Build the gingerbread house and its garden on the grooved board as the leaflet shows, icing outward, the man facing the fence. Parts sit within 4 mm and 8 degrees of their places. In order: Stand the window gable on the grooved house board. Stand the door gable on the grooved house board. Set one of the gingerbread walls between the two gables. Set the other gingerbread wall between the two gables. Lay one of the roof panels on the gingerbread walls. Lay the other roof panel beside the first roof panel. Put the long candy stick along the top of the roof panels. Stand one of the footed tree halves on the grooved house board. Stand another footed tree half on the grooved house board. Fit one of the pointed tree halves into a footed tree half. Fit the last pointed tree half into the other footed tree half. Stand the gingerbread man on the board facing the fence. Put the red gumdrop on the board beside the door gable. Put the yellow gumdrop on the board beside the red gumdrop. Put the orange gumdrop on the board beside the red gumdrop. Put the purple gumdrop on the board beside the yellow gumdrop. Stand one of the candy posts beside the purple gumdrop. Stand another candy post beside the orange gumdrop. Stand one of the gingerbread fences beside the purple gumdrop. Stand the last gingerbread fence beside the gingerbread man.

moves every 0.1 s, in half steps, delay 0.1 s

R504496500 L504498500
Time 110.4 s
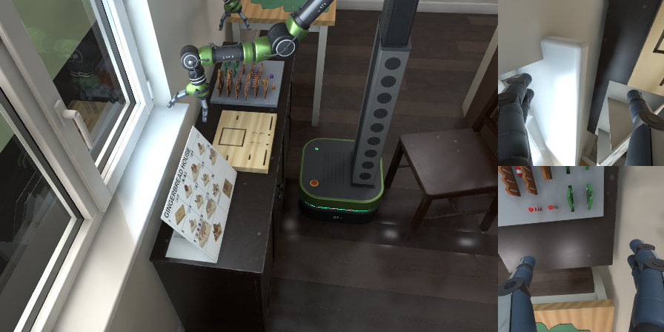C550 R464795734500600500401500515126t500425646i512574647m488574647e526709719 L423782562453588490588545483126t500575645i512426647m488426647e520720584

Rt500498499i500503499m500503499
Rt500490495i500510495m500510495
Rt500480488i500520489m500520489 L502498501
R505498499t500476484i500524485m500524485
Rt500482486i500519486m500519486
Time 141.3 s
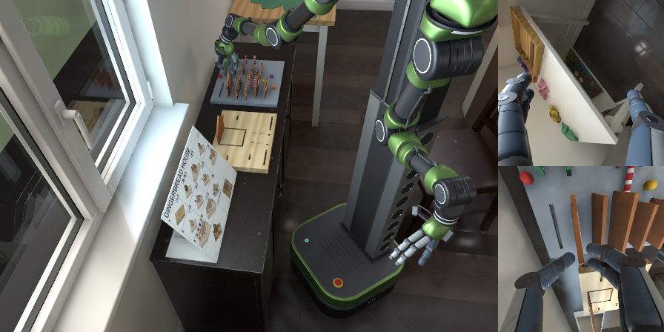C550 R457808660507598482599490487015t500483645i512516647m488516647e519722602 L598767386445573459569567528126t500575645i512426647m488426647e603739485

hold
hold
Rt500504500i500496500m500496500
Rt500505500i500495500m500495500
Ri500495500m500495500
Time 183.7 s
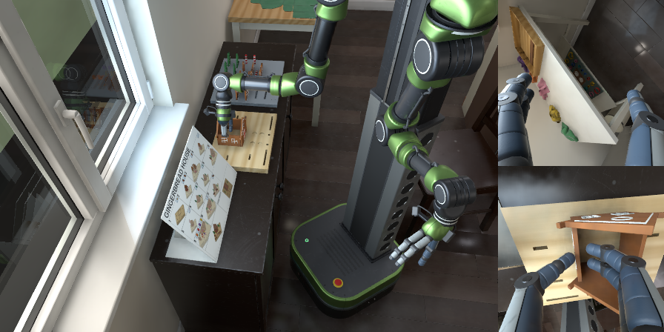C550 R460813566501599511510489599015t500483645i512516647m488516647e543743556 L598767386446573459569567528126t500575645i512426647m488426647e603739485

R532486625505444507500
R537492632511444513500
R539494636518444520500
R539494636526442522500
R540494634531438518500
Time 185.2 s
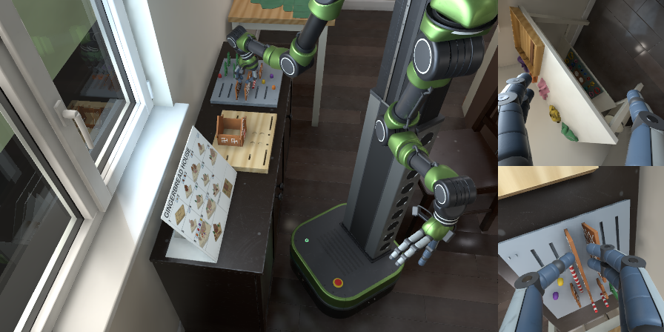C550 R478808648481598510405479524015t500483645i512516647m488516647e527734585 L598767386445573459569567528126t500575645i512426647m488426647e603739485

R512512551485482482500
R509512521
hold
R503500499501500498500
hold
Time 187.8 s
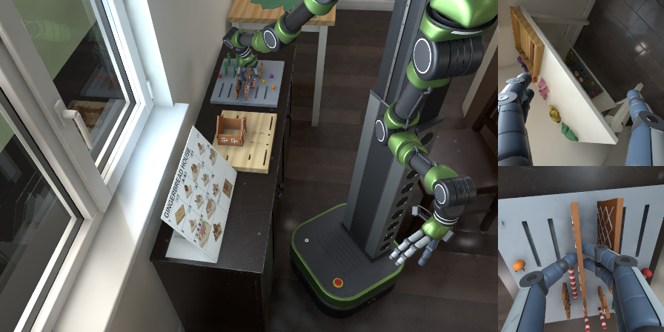C550 R480820656491600502401491514002t500489645i512508647m488508647e516722599 L598767386446573459569567528126t500575645i512426647m488426647e603739485

Rt500515493i500488495m500488495
Ri500488495
hold
hold
R501476498
R505458499
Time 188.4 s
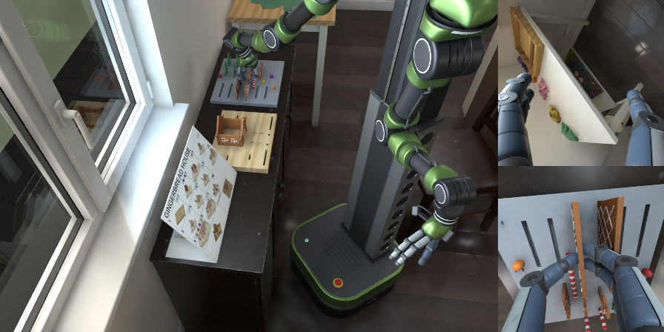C550 R480820657491600502401491514001t500490644i512508646m488508646e517723599 L598767386446573459569567528126t500575645i512426647m488426647e603739485

R525444496
R552446486502500501500
R578452469509498505500
R595458448515496511500
R588466417522498515500
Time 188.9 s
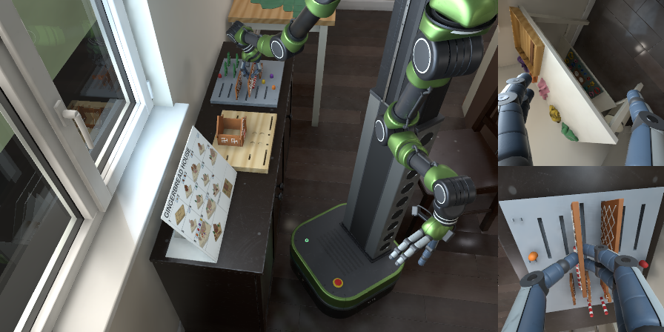C550 R487810654489599504402489513001t500490644i512508646m488508646e530735585 L598767386446573459569567528126t500575645i512426647m488426647e603739485

R566470386524500518500
R543476361523506520500
R525478348519510523500
R516482345512516523500
R513482346506522526500
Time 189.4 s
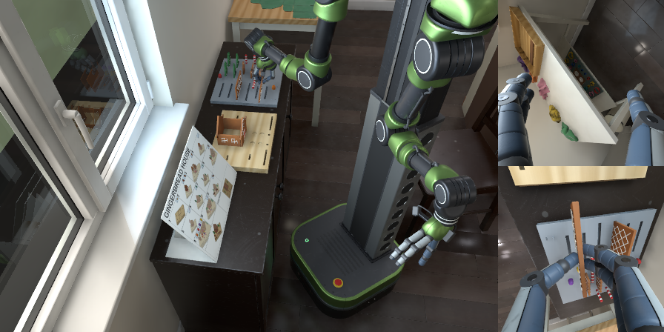C550 R498804631476595520404474513001t500490644i512508647m488508646e553744554 L598767386446573459569567528126t500575645i512426647m488426647e603739485

R512484347498528527500
R514484349491532527500
R511484349482538527500
R507484349473542526500
R490482353461550524500
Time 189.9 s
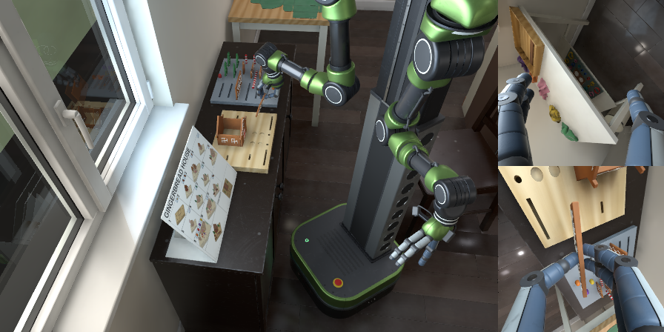C550 R501801600464591523416458534001t500490644i512508647m488508647e574740537 L598767386446573459569567528126t500575645i512426647m488426647e603739485

R472482357450554522500
R454482365441556514500
R441482366434554506500
R446484365436548495500
R461484360438538487500
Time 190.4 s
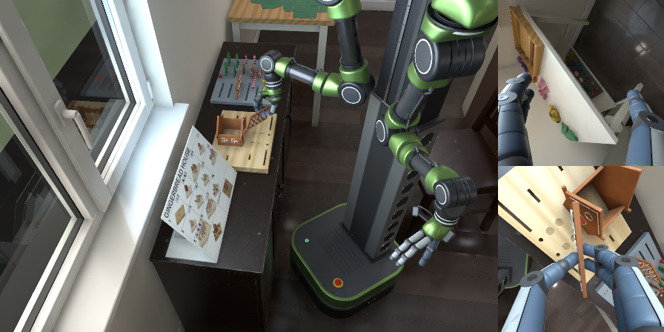C550 R494797570461592506441470575001t500490644i512508647m488508646e580739539 L598767386445573459569567528126t500575645i512426647m488426647e603739485

R485484355445526480500
R502484353450516475500
R516486352457506470500
R522486354463498467500
R538488363472492468500
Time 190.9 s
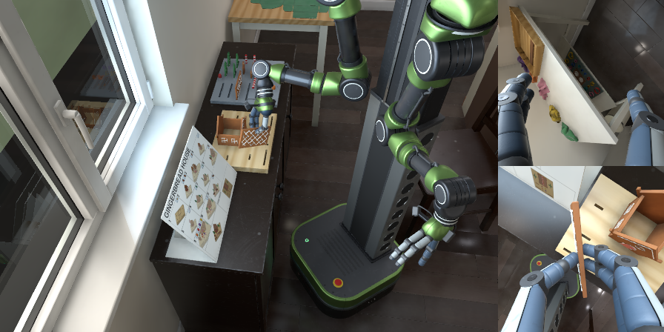C550 R493794540475595479452507588001t500490644i512508647m488508646e581739547 L598767386445573459569567528126t500575645i512426647m488426647e603739485

R557488378479488469500
R566490402485484470500
R563492423490480473500
R544494447493482480500t500513494i500487494m500488494
hold
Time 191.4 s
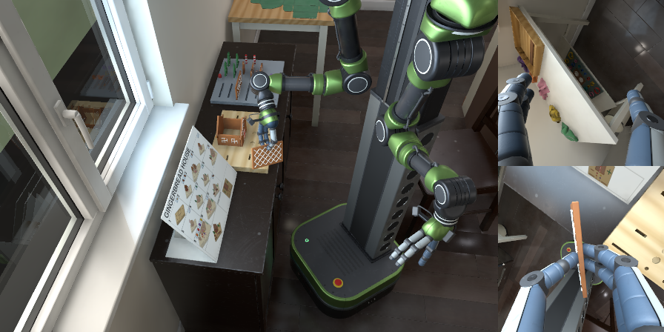C550 R505792518498595467448527581001t500490644i512508647m488508646e582739555 L598767386445573459569567528126t500575645i512426647m488426647e603739485

hold
hold
hold
hold
hold
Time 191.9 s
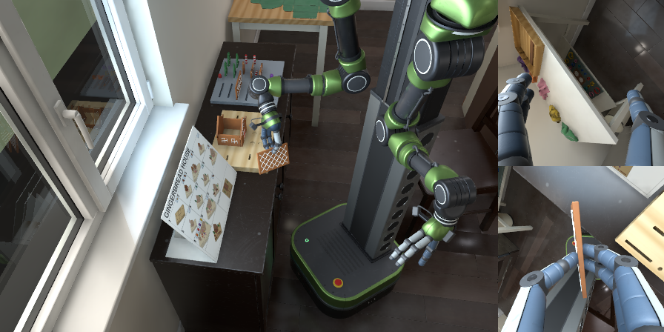C550 R506792516503594466446530579001t500490644i512508646m488508646e581740555 L598767386445573459569567528126t500575645i512426647m488426647e603739485

hold
R499500502
hold
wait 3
B498495494
B493484479
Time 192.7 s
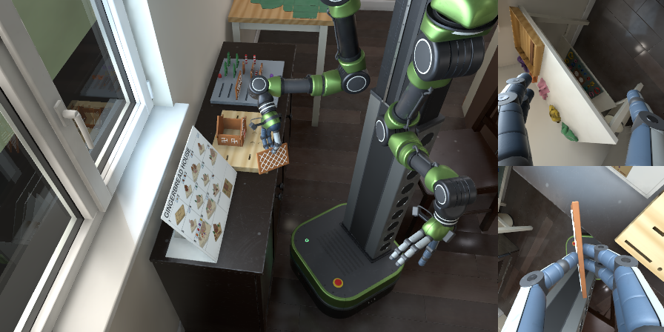C550 R506792516502594466446530579001t500490644i512508646m488508646e581740556 L598767386445573459569567528126t500575645i512426647m488426647e602739486

B487470461
B481458447
B478451439
B477450436
R503500502 B479454441
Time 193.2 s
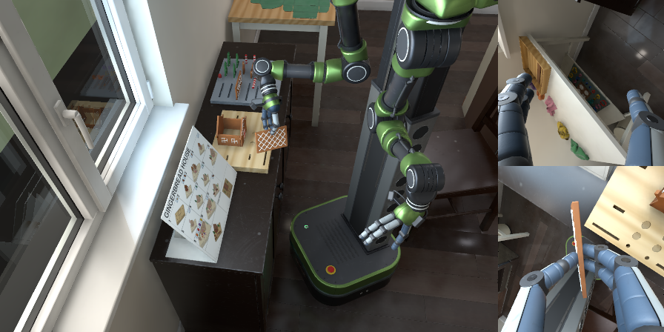C550 R506792553497594466460530587001t500490644i512508646m488508646e588740581 L575767409439573469572567516126t500575645i512426647m488426647e596739510

B483463452
B489476469
B495490485
B498491487
B498479473
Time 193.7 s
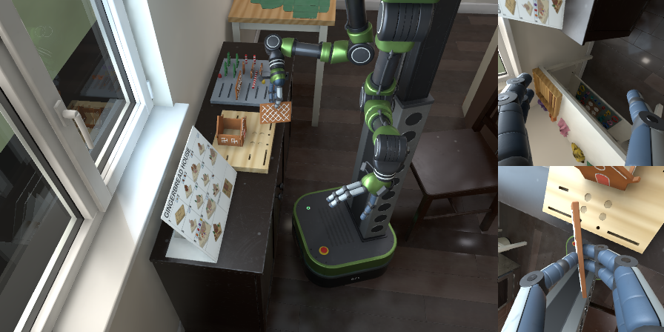C550 R512792580492594467471530591001t500490644i512508646m488508646e595740596 L562766429436573476574567507126t500575645i512426647m488426647e594739522

B496463455
B494452442
B492446436
B492446436
B493453443
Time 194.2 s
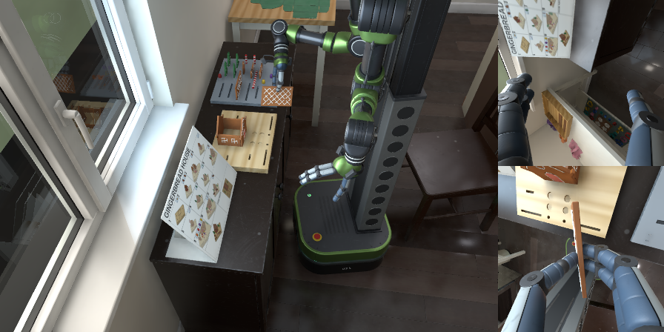C550 R516792612487594468487530594001t500490644i512508646m488508646e600740614 L540767455433573487574567495126t500575645i512426647m488426647e590739543

B495466457
B497481475
hold
hold
hold
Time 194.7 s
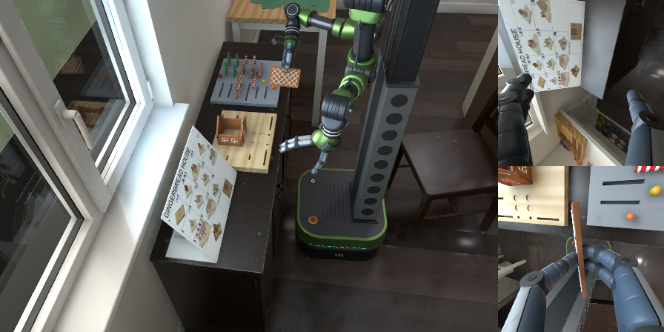C550 R525792638483594470499530595001t500490644i512508646m488508646e609740629 L529767479432573496573567485126t500575645i512426647m488426647e587739558

hold
hold
hold
hold
hold
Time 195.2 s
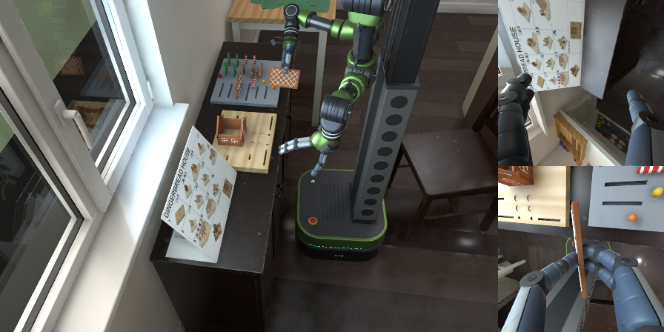C550 R524792638483594470499530595001t500490644i512508646m488508646e608740629 L528767479432573496573567485126t500575645i512426647m488426647e588739559

hold
hold
hold
hold
hold
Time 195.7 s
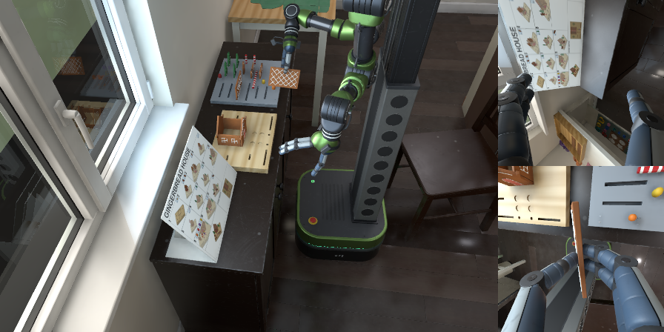C550 R524792638483594471499530595001t500490644i512508646m488508646e609740629 L528767479432573496573567485126t500575645i512426647m488426647e588739559

R487496486497500498500
R468492468494502499500
R443488444490502497500
R425484426486502496500
R409480413482502494500
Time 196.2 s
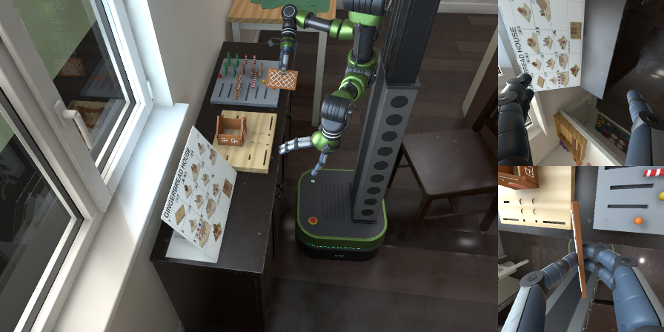C550 R519791632484593468500533594001t500490644i512508646m488508646e606741634 L528767479432573496573567485126t500575645i512426647m488426647e588739559

R400478405481504493500
R397476399480504495500
R395476398480504495500
R396476396480504495500
R394476395478504494500
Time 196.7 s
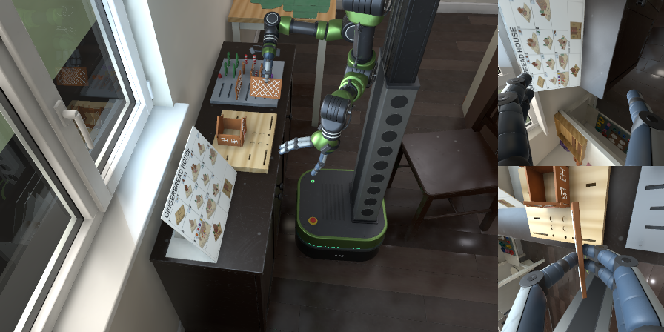C550 R499787612488589457504544590001t500490644i512508646m488508646e590744642 L528767479432573496573567485126t500575645i512426647m488426647e588739559

R394476395477504496500
R393476397477504496500
R395476398479506497500
R396478396479506497500
R402494395480504498500
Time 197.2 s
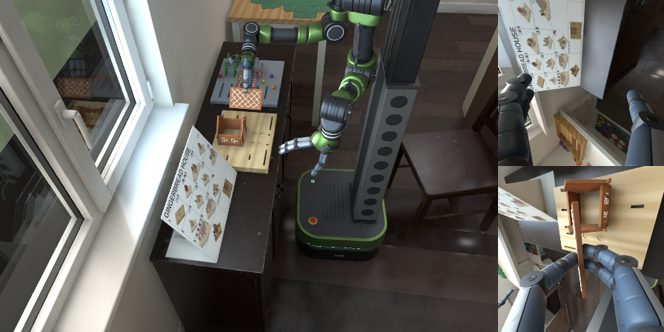C550 R477782590491582444509556582001t500490644i512508646m488508646e568742641 L528767479432573496573567485126t500575645i512426647m488426647e588739559

R412514393483504497500
R434548399
R458574413493502500500
R481584452
R496576491t500513495i500486493
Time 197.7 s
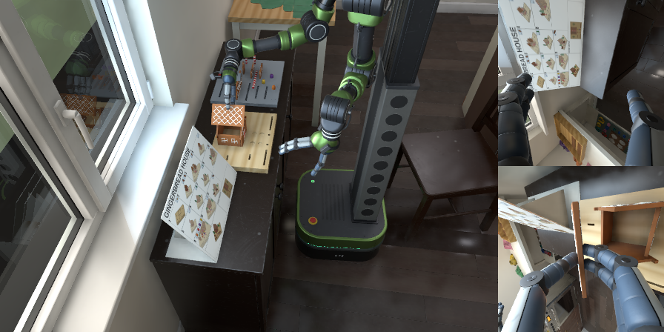C550 R462790569491577437511563577001t500490644i512508646m488508646e551737635 L528767479432573496573567485126t500575645i512426647m488426647e588739559

R504556516
R506536522
R504518516
hold
hold
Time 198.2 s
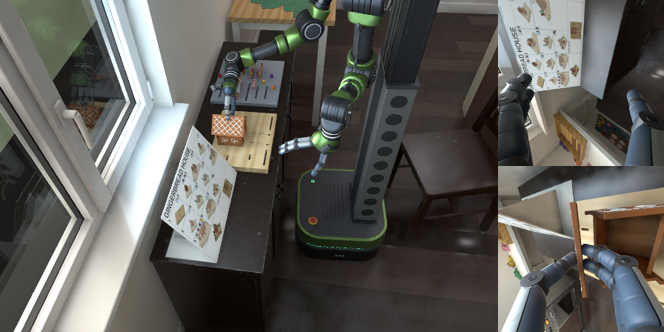C550 R462799571491577437511564576001t500489645i512507646m488508646e549736635 L528767479432573496573567485126t500575645i512426647m488426647e588739559

hold
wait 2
R503498502
hold
R503498502
hold
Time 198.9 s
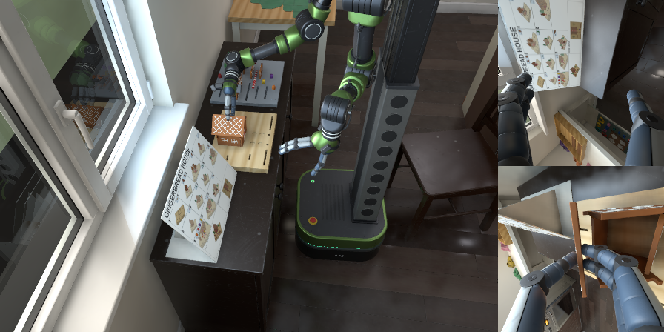C550 R462799571491577437511564576001t500489645i512507646m488508646e549736635 L528767479432573496573567485126t500575645i512426647m488426647e588739559

hold
R504504505494500499500
R506512510488500497500t500514494i500488494
R507516516
R506518517491500499500
R504516516
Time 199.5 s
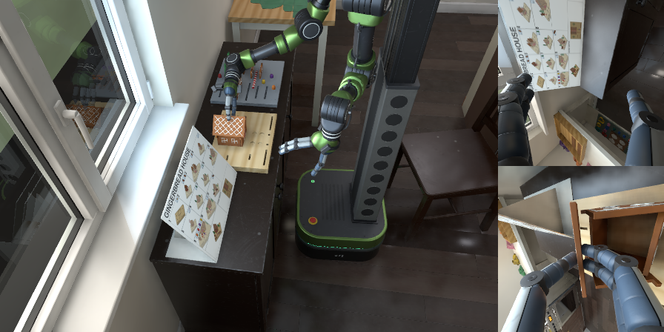C550 R463801573491574433512567573001t500489645i512507646m488508646e547735636 L528767479432573496573567485126t500575645i512426647m488426647e588739559

R503512511
R503510506
R502508504t500511495i500491496m500491496
Rt500504499i500497499m500497499
R502502501t500499500i500501500m500501500
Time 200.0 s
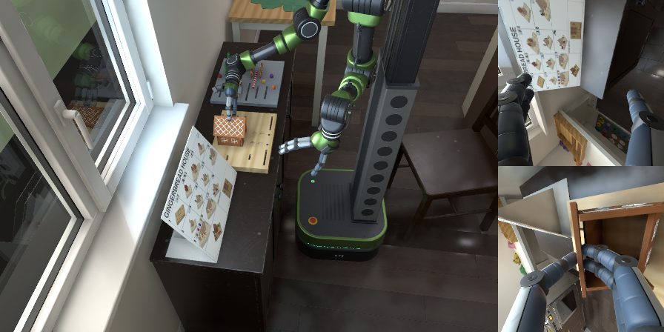C550 R463804574491573432512568572001t500489645i512508646m488508646e546735636 L528767479432573496573567485126t500575645i512426647m488426647e588739559

R502500501t500498500i500502500m500502500
Rt500497500i500503500m500503500
Rt500496500i500504500m500504500
Rt500495500i500505500m500505500
Rt500497500i500504500m500504500
Rt500499500i500503500m500503500
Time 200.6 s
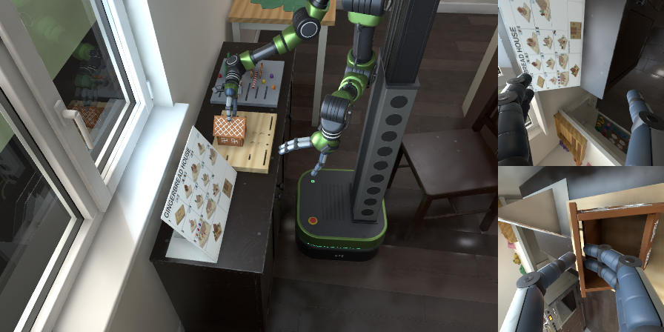C550 R463804574491573432512568572013t500483645i512513646m488514646e545735636 L528767479432573496573567485126t500575645i512426647m488426647e588739559

hold
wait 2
R505484515
R506470529502500501500t500496500i500505500m500505500
R511464545504502505500t500487500i500513500m500513500
R516468556508504509500t500480500i500521500m500521500
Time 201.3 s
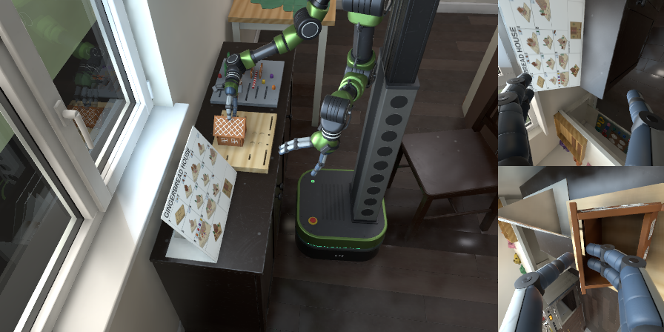C550 R463803576491573432512568572017t500482645i512516646m488517646e547736637 L528767479432573496573567485126t500575645i512426647m488426647e588739559

R526484566515508518500t500475500i500525500m500525500
R532498576522512526500t500474500i500527500m500527500
R539512585529516533500t500474500i500527500m500527500
R542520591533516540500t500474499i500523500m500523500
R544524595536518542500t500473497i500524498m500523498
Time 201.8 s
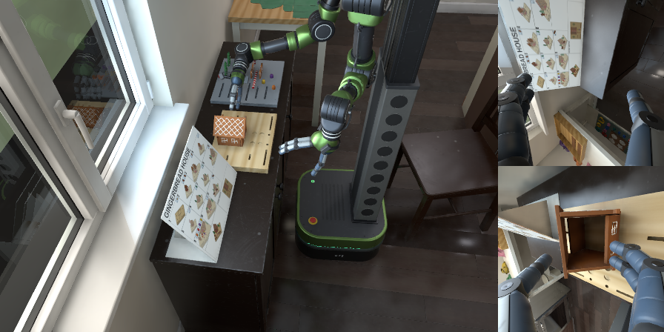C550 R468801592474579444507559580096t500442646i512556647m488556647e569742641 L528767479432573496573567485126t500575645i512426647m488426647e588739559

R545526598535518543500t500478494i500521495m500522495
R547528599535520543500i500516494m500517494
R547530599534518545500i500509496m500509496
R547532599536518546500
R545532598536520546500
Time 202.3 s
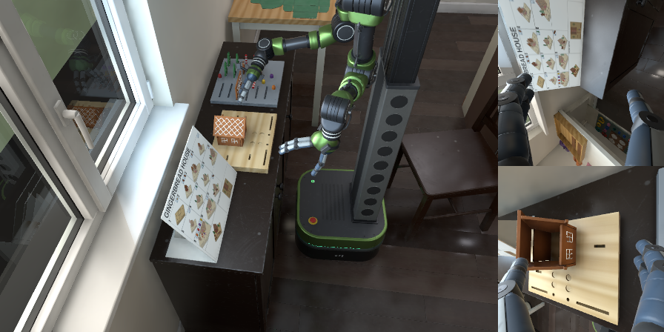C550 R475806611447577466503542591126t500417641i512581642m488581642e588744642 L528767479432573496573567485126t500575645i512426647m488426647e588739559

R545532598536520546500
R545532598534520545500
R545532598533518547500
R545534598533518547500
R542536598533518547500
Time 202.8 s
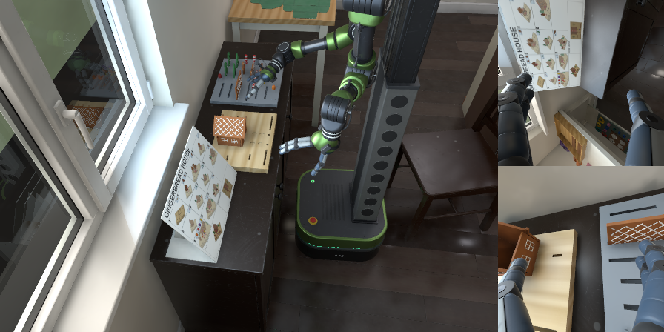C550 R484813634419558493505519598126t500416640i512583642m488582642e604742637 L528767479432573496573567485126t500575645i512426647m488426647e588739559

R537534595531518546500
R520532585527516541500
R500528572522514534500
R478524554516510523500
R466522538510508515500
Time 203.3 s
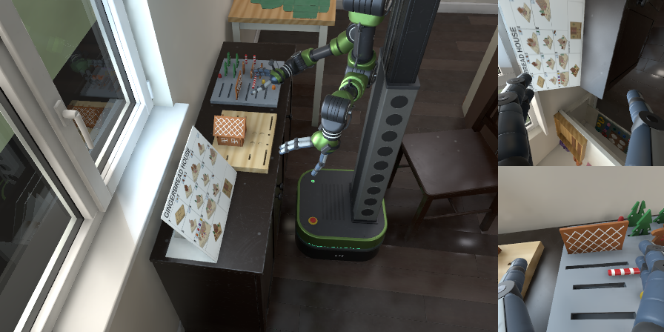C550 R488818651406533510512504599126t500416640i512583642m488582642e600742635 L528767479432573496573567485126t500575645i512426647m488426647e588739559

R463518525507504508500
R467512513
R478506506
hold
hold
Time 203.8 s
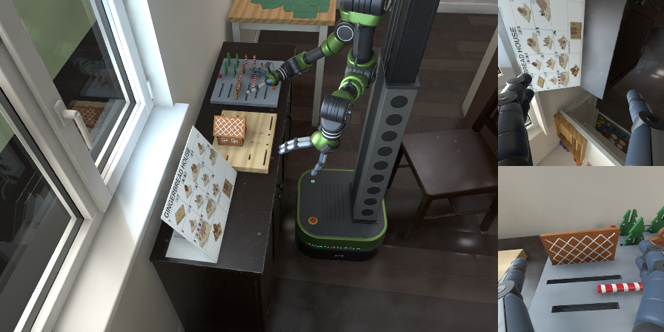C550 R481822656404526514515500599126t500416640i512583642m488582642e589744640 L528767479432573496573567485126t500575645i512426647m488426647e588739559

hold
R485504503
R469508505
R452512507
R447514508
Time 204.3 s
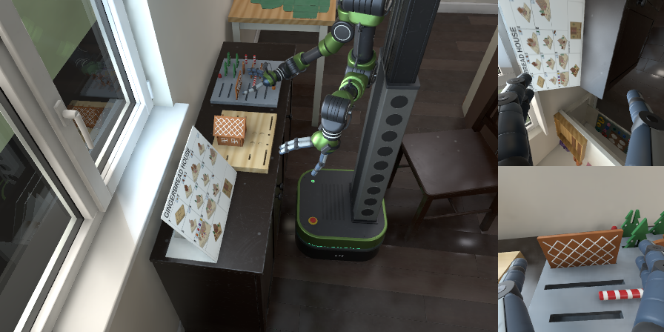C550 R477823657404526514515500599126t500416640i512583642m488582642e584744642 L528767479432573496573567485126t500575645i512426647m488426647e588739559

R452512507
R465510505
R482506503
hold
hold
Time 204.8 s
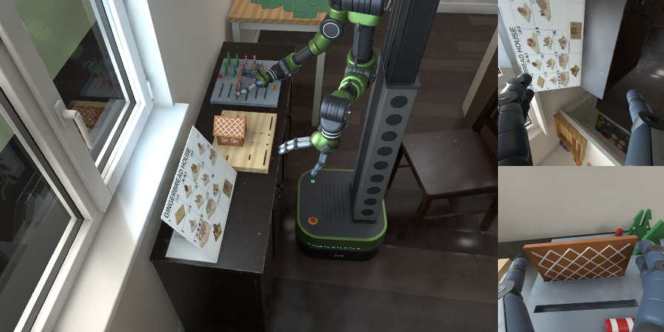C550 R470825658404526514515500599126t500416640i512583642m488582642e575743646 L528767479432573496573567485126t500575645i512426647m488426647e588739559

Rt500503502i500496503m500496503
Ri500495503m500495503
R500498500t500504502i500494503m500494503
Rt500504502i500494503m500493503
Rt500503502i500495502
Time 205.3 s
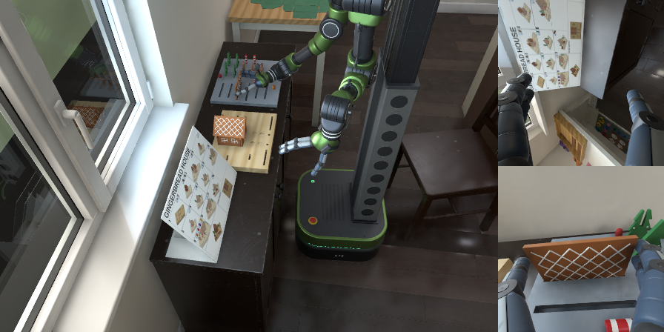C550 R470825658404526514515500599126t500420643i512577645m488576645e575743646 L528767479432573496573567485126t500575645i512426647m488426647e588739559

Ri500496502
Rt500503502i500496501m500493501
Rt500504502i500502500m500498501
Rt500503501i500496501m500498501
Rt500507503i500492503m500494503
Rt500510504i500488504m500489504
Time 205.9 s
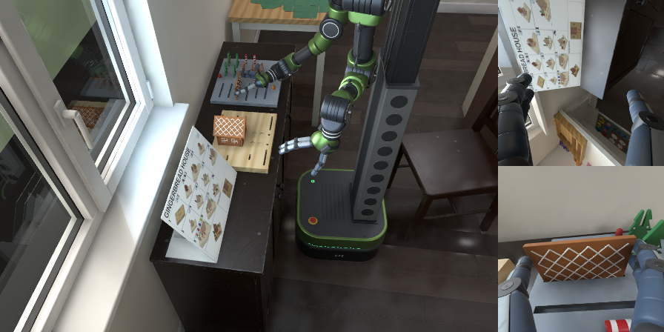C550 R470825658404526514515500599126t500423644i512573646m488573647e575743646 L528767479432573496573567485126t500575645i512426647m488426647e588739559

Rt500511504i500490503
Rt500511504m500490503
hold
Rm500491502
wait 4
R501500498
hold
hold
hold
R501480498
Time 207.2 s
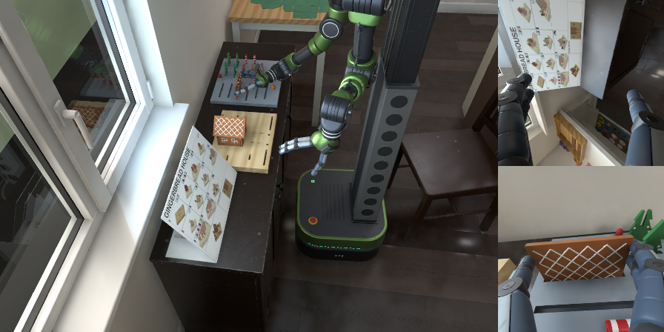C550 R470825658404526514514500599126t500426646i512570647m488570647e575743646 L528767479432573496573567485126t500575645i512426647m488426647e588739559

R499458495499498497500
R497442473499482490500
R496438447498464483500
R495444421500444472500
R493452404504430465500
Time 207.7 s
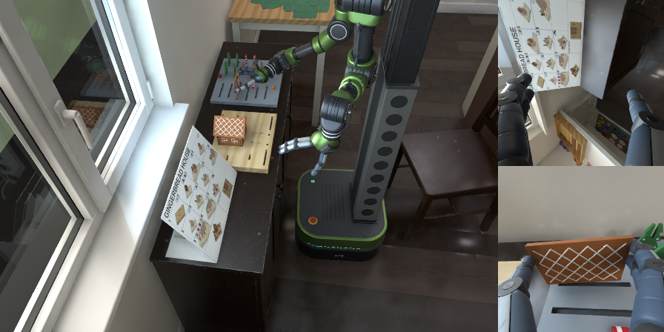C550 R469817652405532502503500600126t500426646i512570647m488570647e583744643 L528767479432573496573567485126t500575645i512426647m488426647e588739559

R491458396509424461500
R490460390511420460500
R488460389516420461500
R487460386519418463500
R485458385523418465500
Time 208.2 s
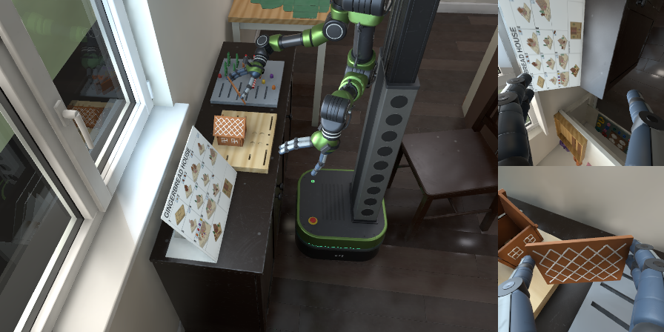C550 R468808627431559457447499584126t500426646i512570647m488570647e574743645 L528767479432573496573567485126t500575645i512426647m488426647e588739559

R486458381525418468500
R485456378531418474500
R486456372534420481500
R487460367538426490500
R487470370538434499500
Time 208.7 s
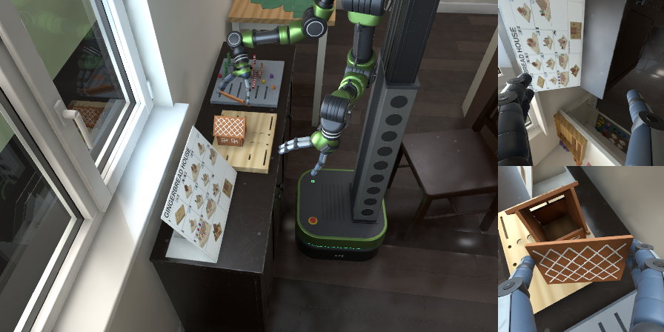C550 R466801602471579446410497543126t500426646i512570647m488570647e550737641 L528767479432573496573567485126t500575645i512426647m488426647e588739559

R490490393528448495500
R492510422516462488500
R495516453506476485500
R498514476501484487500
R499506490
